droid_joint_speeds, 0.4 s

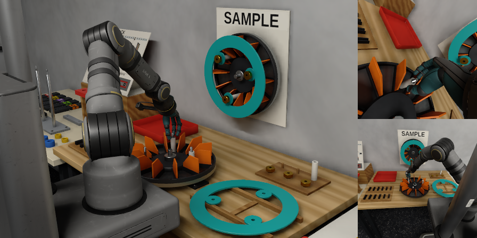R joints -63 41 -31 98 41 11 -18, 483 324 899, 0 0 -100, 91 42 0, 30, tips 13 18 105, 18 61 105, 3 60 106. Torso joints 576. Base. Camera -383 -813 1430, 59 74 -31, 78 -63 -4

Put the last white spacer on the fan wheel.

[0.21, -0.23, -0.12, 0.10, -0.07, 0.13, -0.08, 0.62, 0.000, 0.000, 0.000, 0.000, 0.000, 0.000, 0.000, 0.000, 0.000, 0.000, 0.000, 0.000, 0.000]
